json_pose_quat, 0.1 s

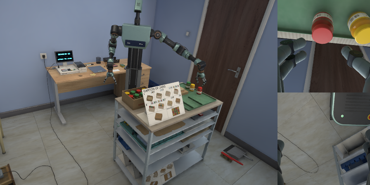R 97 -278 802, 0 1 -100, -9 100 1, 126, tips 0 -75 146, 12 74 147, -12 74 147. L 310 768 1001, -22 25 -94, -75 -66 0, 57, tips 0 38 146, 12 -36 146, -12 -36 146. Base. Camera 2201 86 1751, -90 0 -45, -4 100 9
{"right": {"position": [0.097, -0.278, 0.802], "rotation": [0.001, -0.043, 0.999, 0.004], "gripper": 0.126, "thumb": [0.000, -0.075, 0.146], "index": [0.012, 0.074, 0.147], "middle": [-0.012, 0.074, 0.147]}, "left": {"position": [0.310, 0.768, 1.001], "rotation": [0.068, -0.899, 0.404, 0.153], "gripper": 0.057, "thumb": [0.000, 0.038, 0.146], "index": [0.012, -0.036, 0.146], "middle": [-0.012, -0.036, 0.146]}, "base": [0.000, 0.000, 0.000]}

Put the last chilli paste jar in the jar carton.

{"left": {"position": [0.304, 0.779, 0.981], "rotation": [0.069, -0.903, 0.393, 0.161]}}
